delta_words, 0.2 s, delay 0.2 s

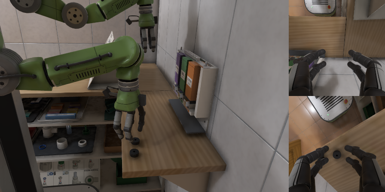R -36 363 543, 3 100 -1, 39 0 92, 39, tips 18 -28 146, 18 28 146, -18 32 147, -18 -32 147. L 21 163 944, 10 100 1, -11 0 99, 58, tips 18 37 146, 18 -37 146, -18 -37 146, -18 38 147. Base. Camera 404, 1 40 92, 100 -2 0

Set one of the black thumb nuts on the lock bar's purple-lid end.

R down 4 open 1t500501500i500500501m500496499r500504499 L right 0 close 1t500500500i500500500m500500500r500500500 B500500500
